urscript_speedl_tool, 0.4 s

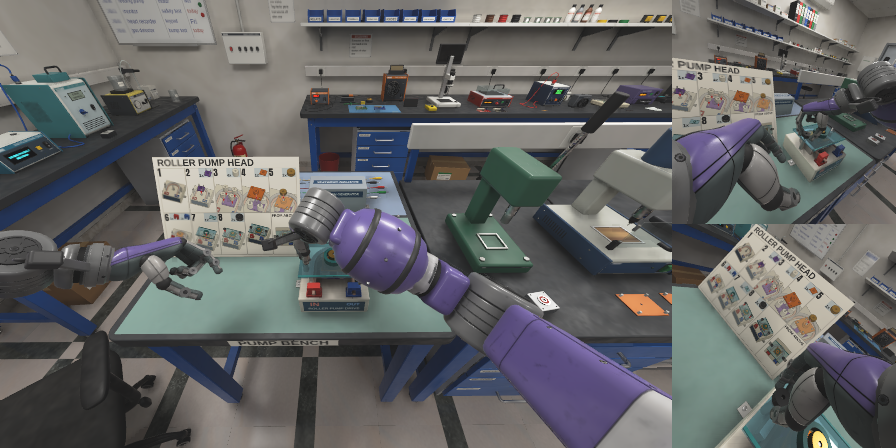R -79 417 364, 1 100 0, -35 0 94, 22, tips 16 26 124, 24 63 126, 6 64 125, -10 42 56. L -247 360 248, 68 71 -18, -25 0 -97, 26, tips 15 -19 125, 15 -75 125, 6 -43 74, -10 -41 66. Base. Head 0 41. Camera 545, 0 66 75, 100 0 0

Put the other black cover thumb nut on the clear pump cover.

speedl(in_tool([0.000, 0.000, 0.000, 0.00, 0.00, 0.00]), a=5) # right
rq_move(157) # right
set_thumb([-0.003, -0.010, 0.000]) # right
set_index([0.000, 0.025, 0.000]) # right
set_middle([0.000, 0.020, 0.000]) # right
set_ring([0.000, -0.005, 0.015]) # right
speedl(in_tool([0.000, 0.000, 0.000, 0.00, 0.00, 0.00]), a=5) # left
rq_move(185) # left
set_thumb([0.000, 0.000, 0.000]) # left
set_index([0.000, 0.000, 0.000]) # left
set_middle([0.000, 0.000, 0.000]) # left
set_ring([0.000, 0.000, 0.000]) # left
set_base([0.000, 0.000, 0.000])
set_head([0.00, 0.00])
